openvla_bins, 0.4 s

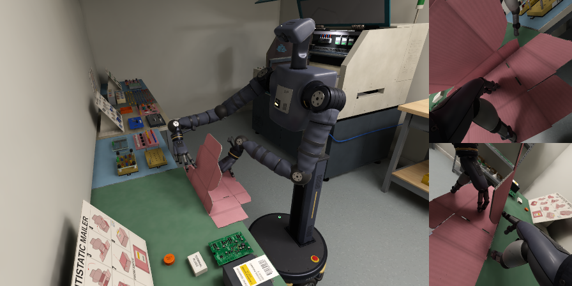R -155 118 1296, 9 92 37, 33 33 -88, 74, tips 21 33 125, 48 139 99, 6 106 125, -10 40 67, -21 39 61. L 43 186 1256, 5 89 46, 92 -22 32, 96, tips 15 12 123, 21 -106 124, 4 -109 125, -13 -107 122, -28 -104 102. Base. Camera 1613, -5 -89 -45

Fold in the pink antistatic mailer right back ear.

112 141 147 144 130 134 196 128 128 128 132 126 128 128 128 128 128 128 128 128 128 128 128 128 128 128 128 128 237 128 128 128 128 128 128 128 128 128 128 128 128 128 128 128 128 128 128
